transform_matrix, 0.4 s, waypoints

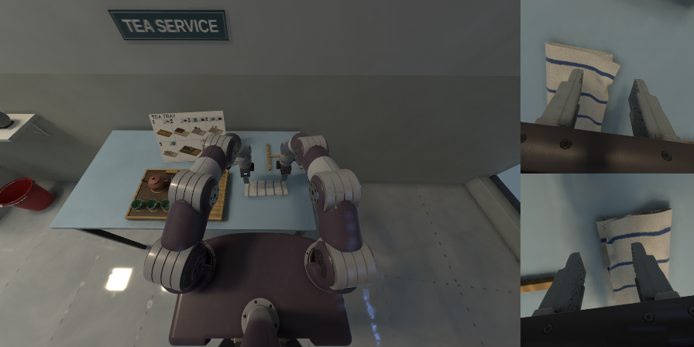R 543 -129 82, 1 0 -100, -100 -6 -1, 52. L 528 78 78, -1 0 -100, 100 6 -1, 52. Base. Head 0 57. Camera 14 0 913, 54 0 -84, 0 -100 0
right matrix: 0.057 -0.998 0.006 0.543 -0.998 -0.057 0.001 -0.129 -0.001 -0.006 -1.000 0.082; gripper: 0.052
left matrix: -0.060 0.998 -0.007 0.528 0.998 0.060 0.002 0.078 0.003 -0.006 -1.000 0.078; gripper: 0.052
base: 0.000 0.000 0.000
head: 0.001 0.996

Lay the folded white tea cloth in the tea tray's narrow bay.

right matrix: 0.056 -0.997 -0.057 0.540 -0.998 -0.056 0.001 -0.124 -0.004 0.057 -0.998 0.035
left matrix: -0.053 0.996 -0.076 0.526 0.999 0.053 -0.002 0.062 0.002 -0.076 -0.997 0.034; gripper: 0.055
